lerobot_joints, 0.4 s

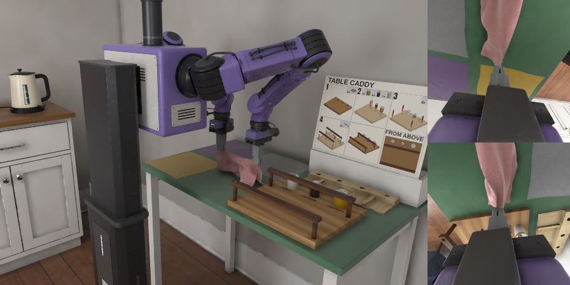R joints 113 35 42 120 -73 -61 4, 397 -148 104, 0 0 -100, 100 -1 0, 2. L joints 107 19 51 111 -68 -63 11, 399 53 104, 0 1 -100, -100 1 0, 2. Torso joints 828. Base. Camera -597 -981 567, 65 70 -29, 74 -68 1
{"right_j1.pos": 112.9, "right_j2.pos": 35.2, "right_j3.pos": 42.2, "right_j4.pos": 120.1, "right_j5.pos": -73.2, "right_j6.pos": -60.6, "right_j7.pos": 3.7, "right_grip.pos": 2, "left_j1.pos": 107.2, "left_j2.pos": 18.9, "left_j3.pos": 50.9, "left_j4.pos": 111.0, "left_j5.pos": -67.8, "left_j6.pos": -63.3, "left_j7.pos": 11.3, "left_grip.pos": 2, "t1.pos": 828.3, "forward.pos": 0.0, "left.pos": 0.0, "turn_left.pos": 0.0}

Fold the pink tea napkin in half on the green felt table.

{"right_j1.pos": 111.9, "right_j2.pos": 35.0, "right_j3.pos": 39.7, "right_j4.pos": 125.8, "right_j5.pos": -81.2, "right_j6.pos": -58.2, "right_j7.pos": 11.3, "right_grip.pos": 3, "left_j1.pos": 106.7, "left_j2.pos": 17.8, "left_j3.pos": 48.8, "left_j4.pos": 116.8, "left_j5.pos": -74.4, "left_j6.pos": -60.3, "left_j7.pos": 18.9, "left_grip.pos": 3, "t1.pos": 827.3, "forward.pos": 0.0, "left.pos": 0.0, "turn_left.pos": 0.0}
